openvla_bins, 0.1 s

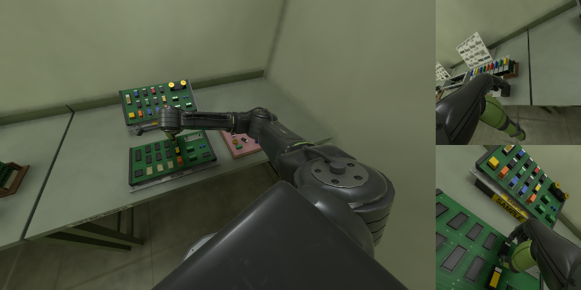R -192 -23 647, 2 63 77, -35 -72 60, 16, tips 16 26 124, 15 68 125, 7 45 63, -10 43 56, -22 41 51. L -553 139 222, 1 64 77, 74 51 -43, 96, tips 15 12 123, 21 -106 124, 4 -106 125, -13 -107 122, -28 -104 102. Base. Head -36 51. Camera 523, 0 -63 -77

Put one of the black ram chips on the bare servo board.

128 128 128 128 128 128 1 128 128 128 128 128 128 128 128 128 128 128 128 128 128 128 128 128 128 128 128 128 255 128 128 128 128 128 128 128 128 128 128 128 128 128 128 128 128 128 128 128 128
